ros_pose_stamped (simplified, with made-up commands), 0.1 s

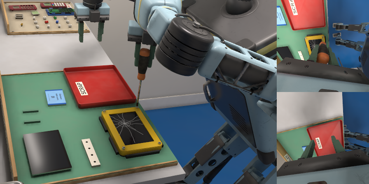R 417 -374 165, -2 -1 -100, -100 0 2, 56. L 325 -110 201, 0 1 -100, -95 32 0, 29. Base. Camera 758 813 708, -36 -78 -52, -93 35 13
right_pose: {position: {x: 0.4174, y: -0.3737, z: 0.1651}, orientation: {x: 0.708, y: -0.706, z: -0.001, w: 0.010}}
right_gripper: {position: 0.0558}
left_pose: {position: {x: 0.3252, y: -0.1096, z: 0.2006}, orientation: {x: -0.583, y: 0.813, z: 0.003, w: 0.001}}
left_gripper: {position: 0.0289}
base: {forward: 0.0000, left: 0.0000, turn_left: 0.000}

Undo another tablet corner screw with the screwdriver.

right_pose: {position: {x: 0.4175, y: -0.3735, z: 0.1648}, orientation: {x: 0.708, y: -0.706, z: 0.000, w: 0.010}}
left_pose: {position: {x: 0.3239, y: -0.1092, z: 0.1999}, orientation: {x: -0.361, y: 0.933, z: 0.004, w: 0.001}}
left_gripper: {position: 0.0000}
base: {forward: -0.0001, left: 0.0001, turn_left: 0.000}
